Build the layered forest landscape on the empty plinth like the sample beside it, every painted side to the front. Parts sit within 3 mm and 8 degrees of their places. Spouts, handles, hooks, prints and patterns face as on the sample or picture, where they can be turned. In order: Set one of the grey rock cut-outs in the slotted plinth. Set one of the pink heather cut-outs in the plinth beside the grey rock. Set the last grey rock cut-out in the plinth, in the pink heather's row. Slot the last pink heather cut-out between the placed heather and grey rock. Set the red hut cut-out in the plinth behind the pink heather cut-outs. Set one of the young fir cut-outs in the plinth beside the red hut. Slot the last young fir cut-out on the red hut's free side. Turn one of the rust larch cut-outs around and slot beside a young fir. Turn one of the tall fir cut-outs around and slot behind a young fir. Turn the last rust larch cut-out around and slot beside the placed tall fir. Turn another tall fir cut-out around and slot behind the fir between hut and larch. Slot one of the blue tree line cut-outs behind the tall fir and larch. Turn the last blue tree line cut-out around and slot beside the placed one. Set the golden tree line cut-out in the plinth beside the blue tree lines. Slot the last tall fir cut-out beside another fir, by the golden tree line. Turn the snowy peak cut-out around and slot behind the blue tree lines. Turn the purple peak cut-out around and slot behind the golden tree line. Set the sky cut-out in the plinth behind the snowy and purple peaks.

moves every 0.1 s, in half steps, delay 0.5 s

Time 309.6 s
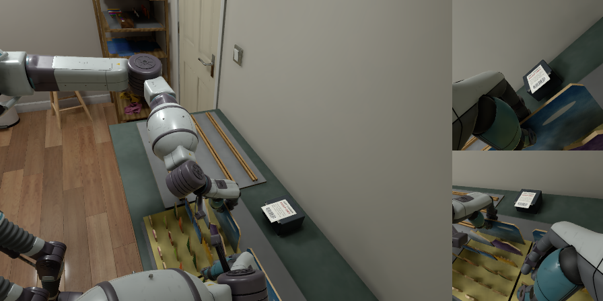C538 R508667333444576533578534553019t521538653i530578654m506578654e423579256 L516688401505597522411514457000t521453653i530433655m506432654e437607477

Li500499500m500499500
Lt500503500i500497500m500497500
Lt500507500i500492500m500493500
Lt501508500i500491500m500493500
Lt501504500m500495500
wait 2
L500498500
L500486500
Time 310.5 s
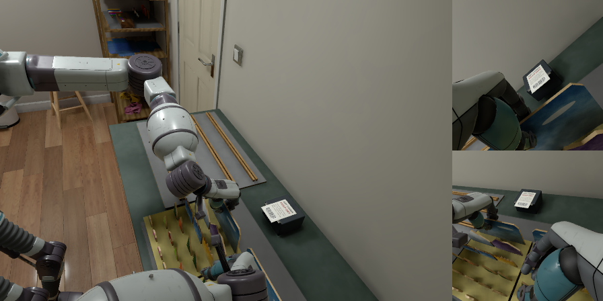C538 R508667333444576533577534553019t521538653i530578654m506578654e423579256 L516688401505597522411514457010t521458653i530428655m506427654e438607477

L500470500
L500450500e499470504
L500440500e499462504
L500442500
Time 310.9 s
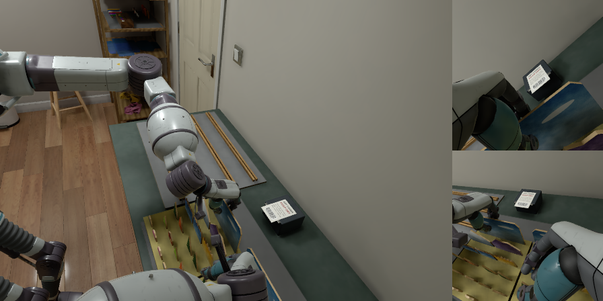C538 R508667333444576533578534553019t521538653i530578654m506578654e423579256 L516688401505597522411514457020t522462653i530422655m506422654e438607477

L500458500
L500478500
hold
hold
